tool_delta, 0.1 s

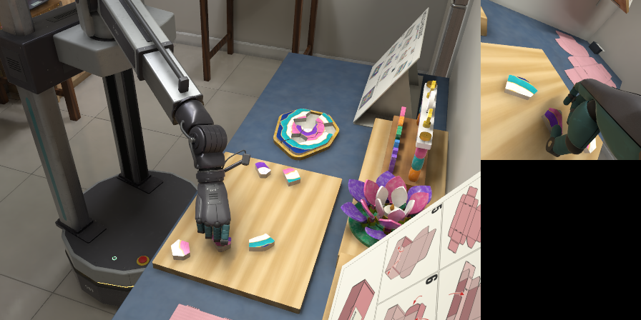R -43 834 769, 1 100 0, 12 0 -99, 23, tips 16 19 106, 16 77 105, 6 36 87, -9 31 79, -18 32 70. Base. Camera 1682, 0 62 79, 100 0 0

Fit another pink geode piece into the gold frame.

R502501501500499530501t500500500i500500500m500500500r500500499l500500501
